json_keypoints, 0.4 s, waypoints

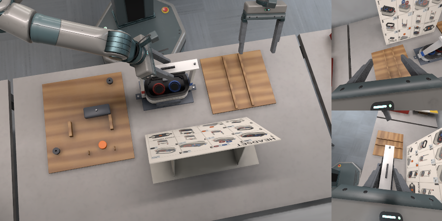R 628 -70 218, 10 57 -82, 99 -17 0, 49. L 666 257 222, 55 -18 -82, -30 -95 0, 105. Camera 1052 -258 1218, -27 12 -95, 35 94 2
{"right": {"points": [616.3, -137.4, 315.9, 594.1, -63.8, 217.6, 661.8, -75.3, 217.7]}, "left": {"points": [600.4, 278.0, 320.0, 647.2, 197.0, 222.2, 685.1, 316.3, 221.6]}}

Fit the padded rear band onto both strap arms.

{"right": {"points": [616.0, -137.4, 315.7, 586.7, -62.6, 217.3, 669.1, -77.1, 217.3]}, "left": {"points": [600.7, 277.7, 320.0, 647.7, 196.8, 222.2, 685.4, 316.2, 221.7]}}
